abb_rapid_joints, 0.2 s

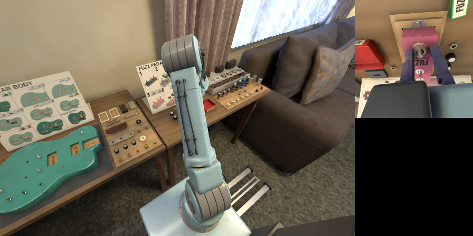R joints 11 36 -32 111 15 48 99, 451 -266 868, -1 0 -100, -16 99 1, 26. Torso joints 459. Camera 7 142 1447, 58 -37 -73, -54 -84 0
MoveAbsJ [11.0,35.7,-31.7,110.8,14.9,48.4,99.0], vmax, fine, tool0;
g_MoveTo 26.4;
Set_torso [459.3];

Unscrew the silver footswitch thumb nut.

MoveAbsJ [11.9,35.3,-30.5,111.0,14.2,48.0,100.6], vmax, fine, tool0;
g_MoveTo 0.4;
